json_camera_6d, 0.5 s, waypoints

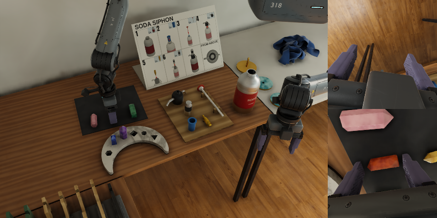R -221 20 1330, 0 69 72, -29 -69 66, 75. L 371 127 1042, -4 77 64, -99 -10 6, 94. Base. Camera 1781, 0 -69 -72
{"right": {"position": [-0.221, 0.020, 1.330], "rotation": [-0.958, 0.209, -0.199, -0.288, -0.694, 0.660], "gripper": 0.075}, "left": {"position": [0.371, 0.127, 1.042], "rotation": [-0.107, 0.634, -0.766, -0.993, -0.101, 0.055], "gripper": 0.094}, "base": [0.000, 0.000, 0.000]}

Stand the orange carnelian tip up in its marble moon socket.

{"right": {"position": [-0.221, 0.024, 1.334], "rotation": [-0.958, 0.203, -0.205, -0.288, -0.696, 0.658], "gripper": 0.054}, "left": {"position": [0.371, 0.127, 1.042], "rotation": [-0.107, 0.634, -0.766, -0.993, -0.101, 0.055], "gripper": 0.094}, "base": [0.000, 0.000, 0.000]}
